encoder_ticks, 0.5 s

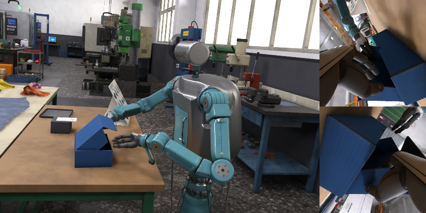R joints 45 49 -54 110 41 -10 -66, 592 -123 116, 97 15 -20, -15 99 3, 0, tips 14 42 121, 17 53 123, 5 55 123. L joints 8 33 -17 128 58 -32 -97, 497 123 111, 95 -17 -27, 14 98 -12, 20, tips 15 -29 124, 21 -64 126, 4 -65 125. Torso joints 245. Base. Camera 713 1450 577, -29 -94 -20, -96 27 9
2565,2601,1433,3295,2512,1932,1292,0,14,42,121,17,53,123,5,55,123,2141,2427,1859,3510,2703,1680,940,20,15,-29,124,21,-64,126,4,-65,125,245,0,0,2048

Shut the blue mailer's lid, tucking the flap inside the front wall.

2565,2601,1434,3295,2511,1928,1293,0,18,62,112,20,39,116,5,53,122,2144,2245,1834,3677,2329,1327,1185,30,15,-24,124,21,-69,126,4,-69,125,244,0,0,2048
